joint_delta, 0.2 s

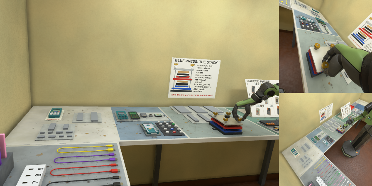R joints -37 23 126 -54 36, 295 -252 87, 3 4 -100, 97 -25 2, 15, tips 5 33 122, 24 62 125, 3 64 125, -13 59 121. Torso joints 825. Base. Camera 533 1053 478, 28 -93 -23, -95 -30 7

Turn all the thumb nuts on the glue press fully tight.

R504498501494525485t522536482i496481491m501487495r500500500 B500500500
